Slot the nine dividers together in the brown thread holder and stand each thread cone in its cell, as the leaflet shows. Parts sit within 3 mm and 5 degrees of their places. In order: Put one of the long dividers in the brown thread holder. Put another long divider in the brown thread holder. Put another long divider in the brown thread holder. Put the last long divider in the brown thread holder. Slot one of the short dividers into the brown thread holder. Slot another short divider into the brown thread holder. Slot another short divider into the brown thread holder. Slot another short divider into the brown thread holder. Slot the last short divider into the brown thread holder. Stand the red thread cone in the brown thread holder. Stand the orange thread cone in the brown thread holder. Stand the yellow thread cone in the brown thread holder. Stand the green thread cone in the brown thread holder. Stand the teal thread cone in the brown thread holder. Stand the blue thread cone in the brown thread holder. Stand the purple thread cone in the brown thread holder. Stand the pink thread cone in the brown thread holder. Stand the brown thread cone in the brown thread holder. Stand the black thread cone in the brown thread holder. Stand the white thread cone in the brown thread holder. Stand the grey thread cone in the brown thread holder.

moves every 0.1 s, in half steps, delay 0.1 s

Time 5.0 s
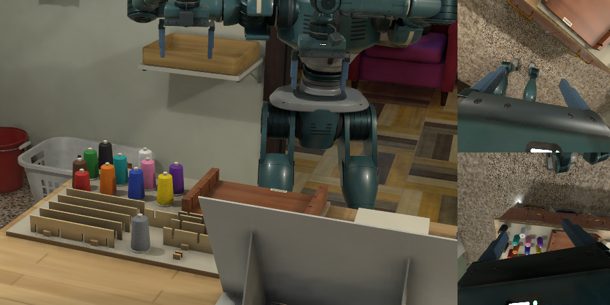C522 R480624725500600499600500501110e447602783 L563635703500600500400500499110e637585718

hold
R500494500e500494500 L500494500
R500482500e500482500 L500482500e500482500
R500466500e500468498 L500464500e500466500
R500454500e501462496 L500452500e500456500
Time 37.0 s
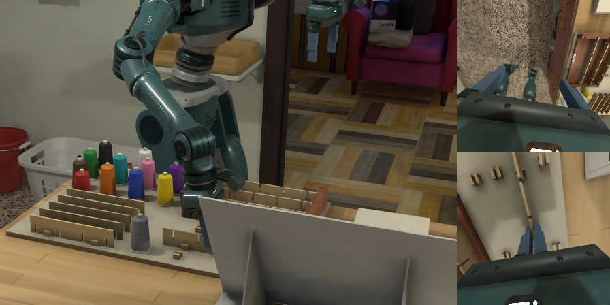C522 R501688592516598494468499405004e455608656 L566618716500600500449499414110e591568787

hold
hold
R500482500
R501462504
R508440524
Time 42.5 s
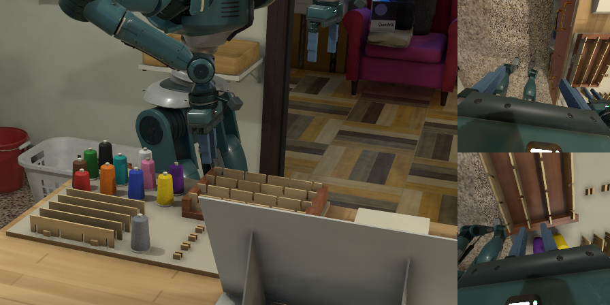C522 R493668656510599496469499405028e425573667 L566618716500600500449499414110e591568787

R393502462501500506500e466440543
R393502463503500507500
R393502463503500507500
R393506463503500507500
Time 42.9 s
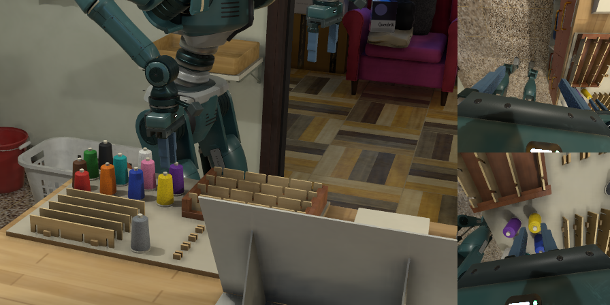C522 R469668648506600497469499405028e419562676 L566618716500600500449499414110e591568787

R393510463501500506500
R397514464501500506500
R404518467503500507500
R423524473
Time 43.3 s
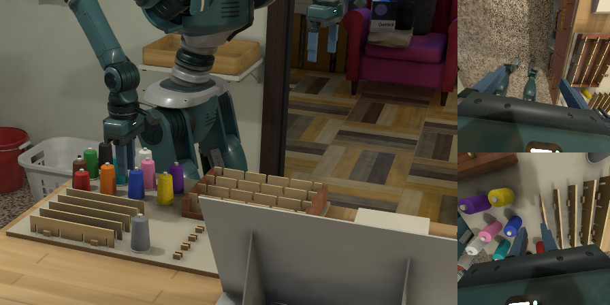C522 R446671641501600499469499405028e416559680 L566618716500600500449499414110e591568787

R454528484
R479522492499500504500
R492510497e499512496
Re496506501
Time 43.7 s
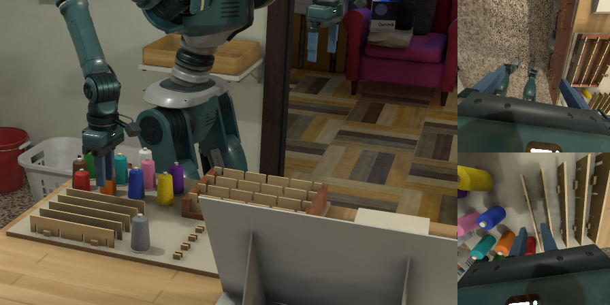C522 R440676639499600499469499405028e416562678 L566618716500600500449499414110e591568787

hold
hold
R502512500500500500486
R500526500
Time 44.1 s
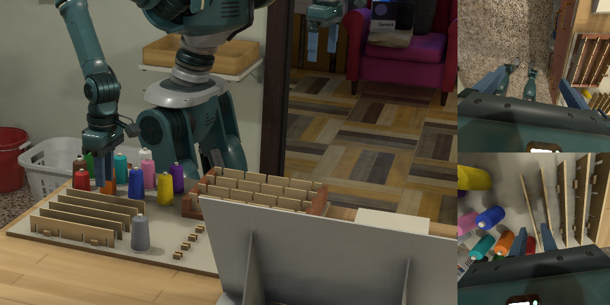C522 R440677639499600499469499405024e416563678 L566618716500600500449499414110e591568787

R500544500
R500554502
R500544500
R500528500
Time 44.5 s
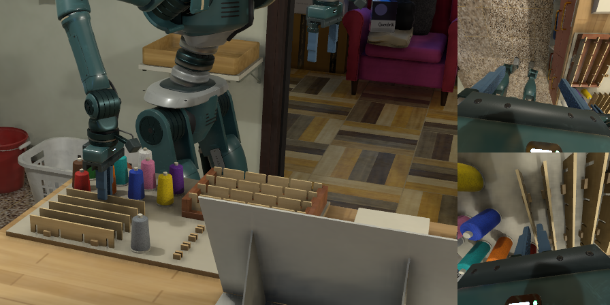C522 R440686639499600499469499405014e419568673 L566618716500600500449500414110e591568787

R500512500
hold
hold
R500500500500500500486
hold
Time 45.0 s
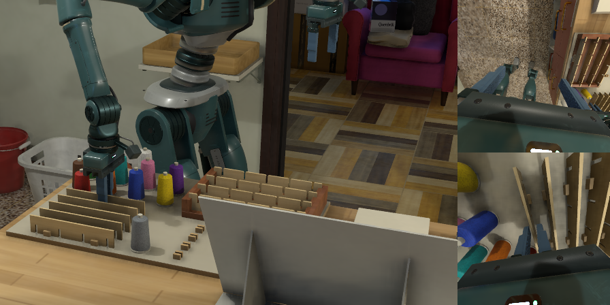C522 R440688639499600499469499405013e419569672 L566618716500600500449499414110e591568787

hold
hold
hold
hold
R500482500
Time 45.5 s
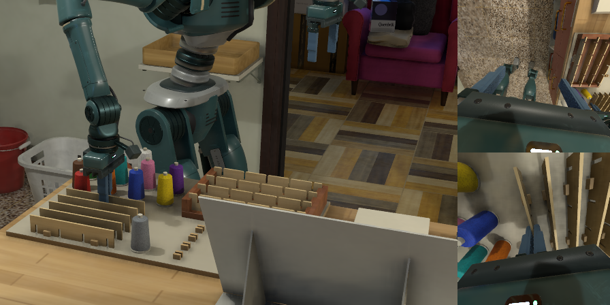C522 R440688639499600499469499405003e419569672 L566618716500600500449500414110e591568787

R500460500
R500432500
R500410500
R504398501502508500500e475448555
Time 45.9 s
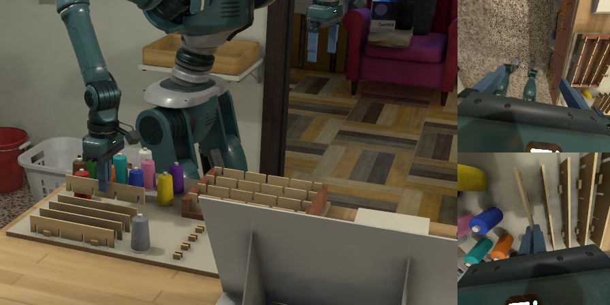C522 R440674639499600499469499405003e416561679 L566618716500600500449500414110e591568787

R514396500502518498500
R541410499500528498500
R569430500500536500500
R593460500502538500500
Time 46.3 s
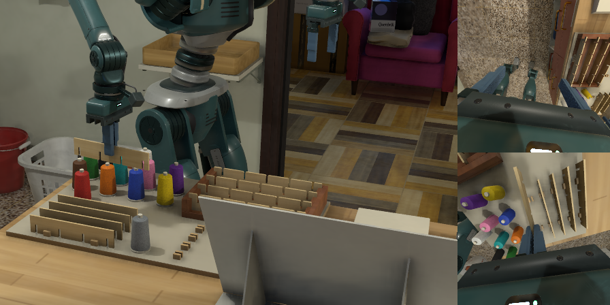C522 R448655638500600499451499413003e415552686 L566618716500600500449500414110e591568787

R606484498502538500500
R610498498500538500500
R610500498500540500500e531538447
R610500498500540500500e532550445
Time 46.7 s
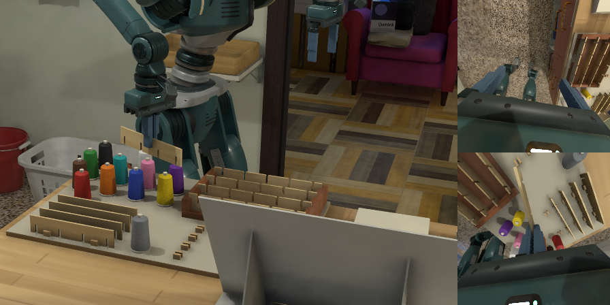C522 R472652638499600500428499431003e422556676 L566618716500600500449500414110e591568787

R612500497498540500500e534564443
R612502497498538500500e532586445
R606502498500538498500e535602449
R585500498500532498500
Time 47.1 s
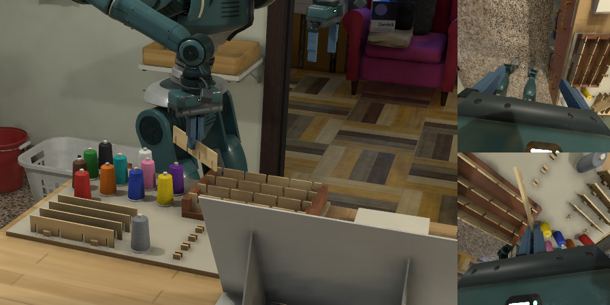C522 R496653637499600499411499455003e430574663 L566618716500600500449500414110e591568787

R565500499500524500500
R557502500500520500500
R559504500500520500500
R577506499498528500500
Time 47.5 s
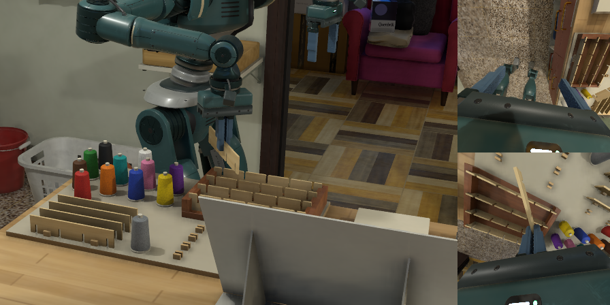C522 R509653637500600500404500471003e438593658 L566618716500600500449500414110e591568787

R598508498498534500500
R608514498500538500500
R609518500500538502500
R608526500498538502500
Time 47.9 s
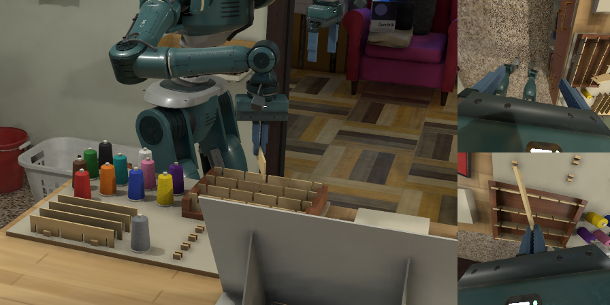C522 R532656637499600500400499499003e461613656 L566618716500600500449500414110e591568787

R602536499498538500500
R585552498498536498500
R567564499498532498500
R539558498498524500500
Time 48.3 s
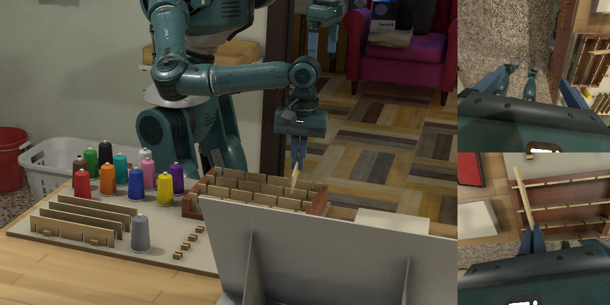C522 R550667637499600500403499525003e480621660 L566618716500600500449500414110e591568787

R516542499498514500500
R502524498500506498500
R498508500500502498500
hold
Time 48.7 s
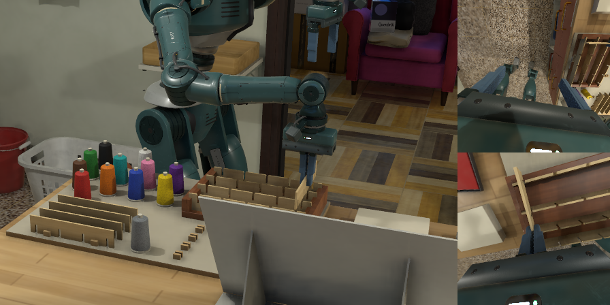C522 R552672636499600500405500532003e482623661 L566618716500600500449500414110e591568787

R500500500
R500502500
R500508500
R500514500
R500520500
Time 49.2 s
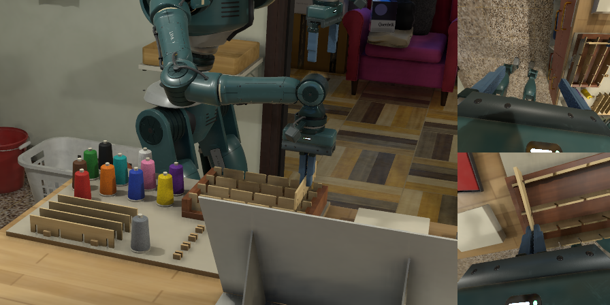C522 R552673636499600500405500532003e482623662 L566618716500600500449499414110e591568787

R498522500
R498524500
R500524500
R502524500
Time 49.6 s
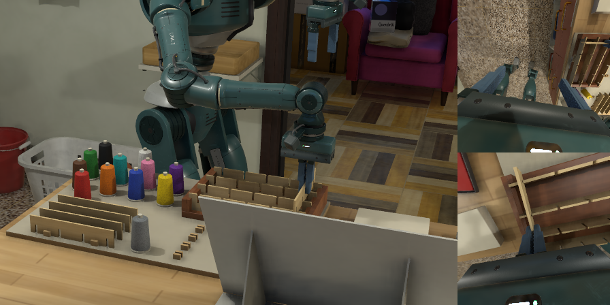C522 R552678636499600500405500532003e482625662 L566618716500600500449500414110e591568787

R500524500
R500524500
R500524500
R500516500
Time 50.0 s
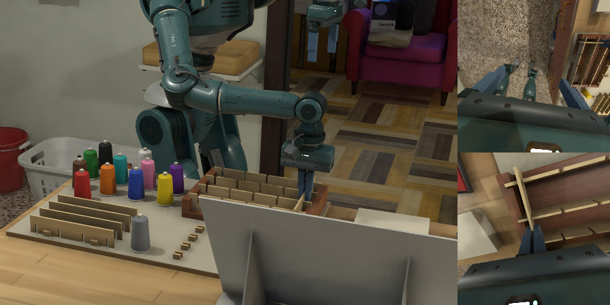C522 R552684636499600500405499532003e483626663 L566618716500600500449500414110e591568787

hold
hold
R500502500500500500510
R500502500500500500506
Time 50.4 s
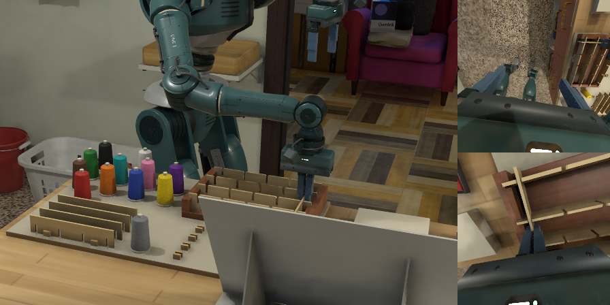C522 R552685636500600500405500532005e483626664 L566618716500600500449499414110e591568787

hold
hold
R500488500
R500468500
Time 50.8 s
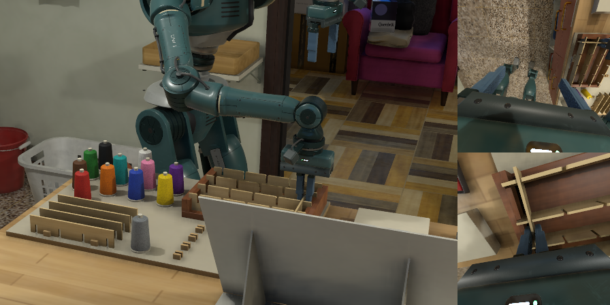C522 R552684636499600500405500532009e483626663 L566618716500600500449500414110e591568787

R498440498500504500500
R494414499500512500500
R474410498500522500519
R442422496500530500500
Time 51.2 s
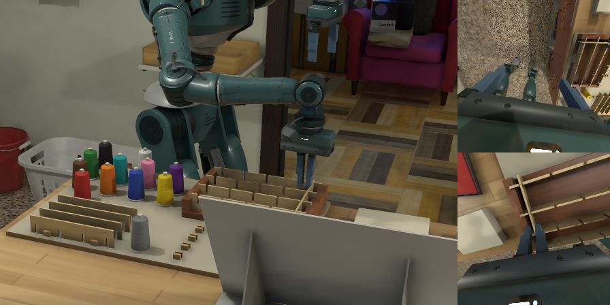C522 R550668636500600499408500540009e479621660 L566618716500600500449499414110e591568787

R414450495500536500500e419488488
R398476493500540500500
R390494491502540500500
R388500493502538500500
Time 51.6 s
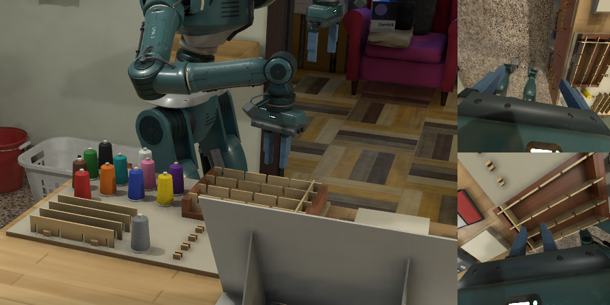C522 R529660635501600499423501564028e459617658 L566618716500600500449499414110e591568787

R390502493502538502500
R398500493502536502500
R404500494502534500500
R416500496500528500500
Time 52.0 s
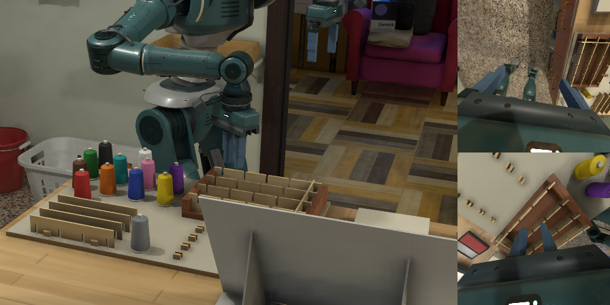C522 R507661633500600499443501582028e437598659 L566618716500600500449499414110e591568787

R427498498500526500500e485320508
R426498495502528500500
R406498490500534500500
R392502492500536500500
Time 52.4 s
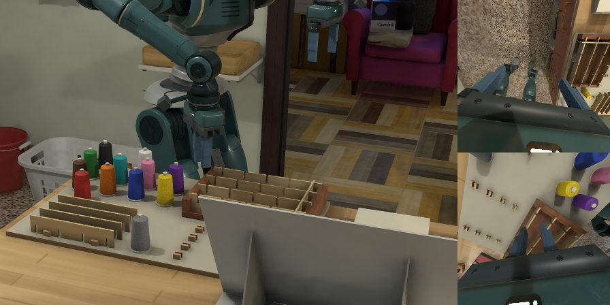C522 R489660633500600499462501593028e434564663 L566618716500600500449499414110e591568787

R390504493500538500500
R390506491500538500500
R390510491502538500500
R390514493502538502500
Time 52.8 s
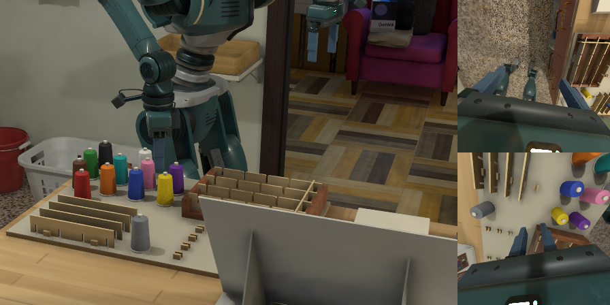C522 R465662631500600499491501600028e430553671 L566618716500600500449499414110e591568787

R392522494500538502500
R398530493500538500500e478508512
R410542495500536500500e479524503
R430550496500532502500
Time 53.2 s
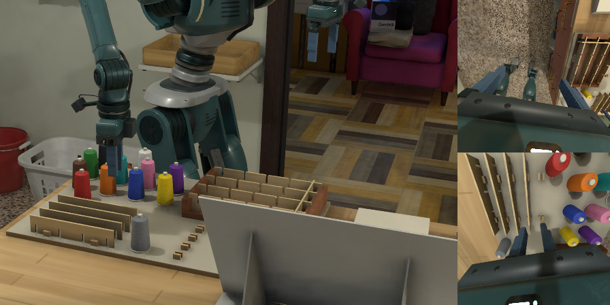C522 R443668630500600499519501598028e426554673 L566618716500600500449499414110e591568787

R458546499500524502500
R482534499500514500500
R494516499
R498504500
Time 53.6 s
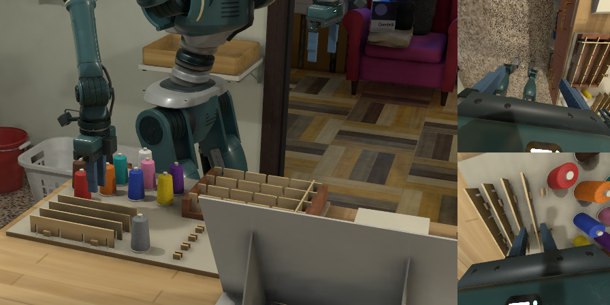C522 R437675629500600499531501595028e426559671 L566618716500600500449499414110e591568787

hold
hold
R502512500500500500487
R500528502
R500544502
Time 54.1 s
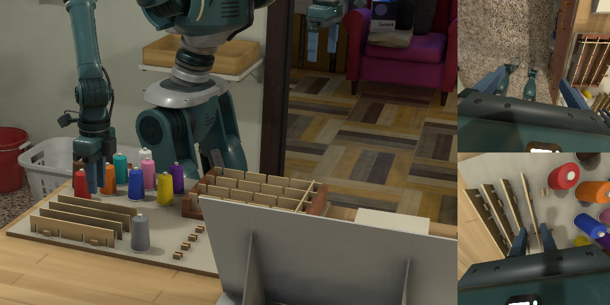C522 R437677630500600499531501595028e426561670 L566618716500600500449499414110e591568787

R500552500
R500544498
R500530500
R500514500
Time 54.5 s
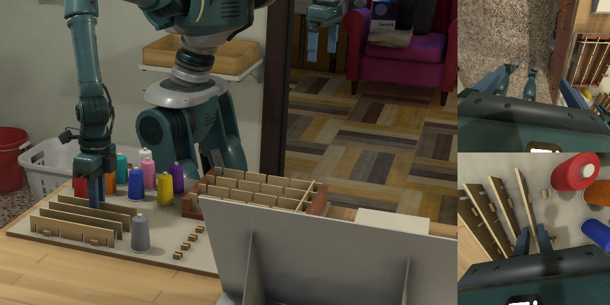C522 R437687630500600499531501595015e427568667 L566618716500600500449500414110e591568787

hold
hold
R500500500500500500486
hold
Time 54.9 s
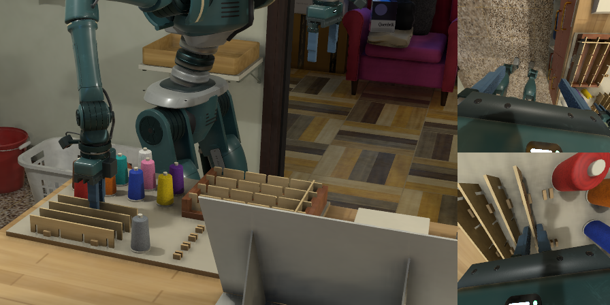C522 R437688630500600499531501595010e427568666 L566618716500600500449499414110e591568787

hold
hold
hold
hold
R500484500
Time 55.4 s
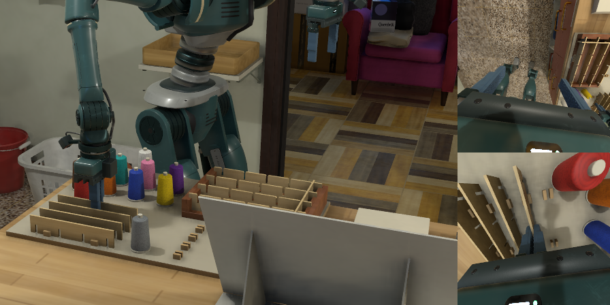C522 R437688630500600499531501595003e427568666 L566618716500600500449500414110e591568787

R504464501500496500500
R516448503500484500500
R534440504500472500500e495460519
R556446507502466500500e500466514
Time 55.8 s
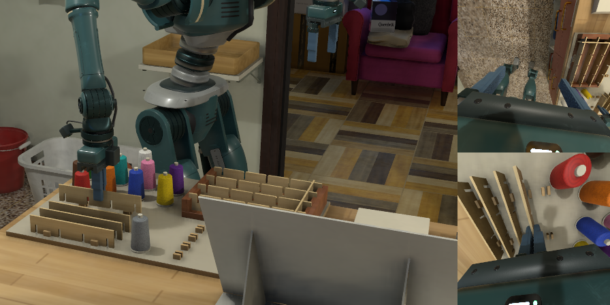C522 R441678630500600499520501598003e427560670 L566618716500600500449500414110e591568787

R574458508502464500500e507478505
R583470510500464500500e511490498
R587478511500464500500
R590484509500462500500
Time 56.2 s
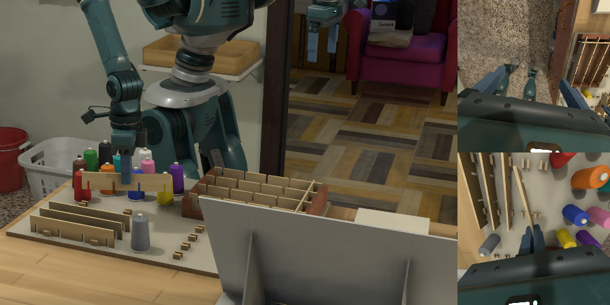C522 R458671632500600499493501600003e429557670 L566618716500600500449500414110e591568787

R590490509500462500500
R589492511500464498500
R589494511500464498500
R589498511500462500500
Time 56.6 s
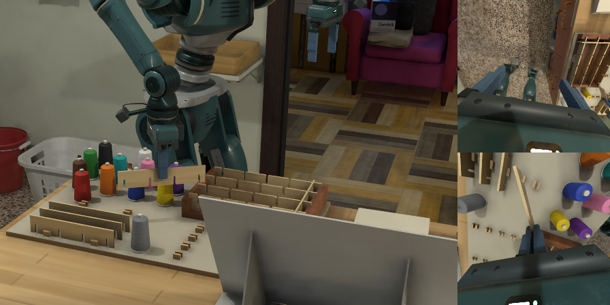C522 R478669634500600499465501594003e431564665 L566618716500600500449500414110e591568787

R590500509500462500500
R590500509500464498500
R589500511500464498500
R591500511500464500500
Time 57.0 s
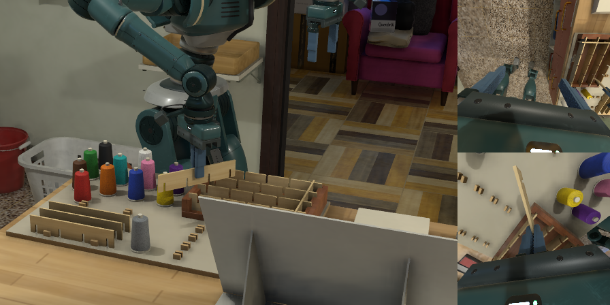C522 R497669636500600500440500580003e434582660 L566618716500600500449500414110e591568787

R592502509500464500500
R590502509498464500500
R589502511498462500500
R589504511500462500500
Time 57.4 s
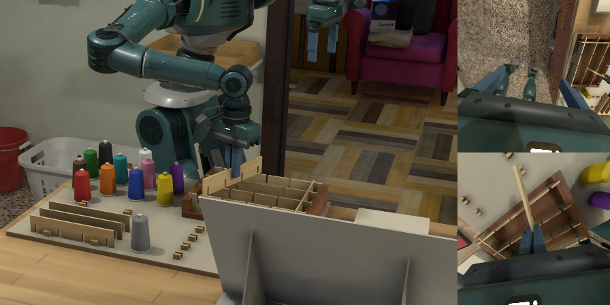C522 R517669638500600500421500561003e445610659 L566618716500600500449500414110e591568787

R589506511500464498500
R585506510500466498500
R576508509498468500500
R554512507498476500500
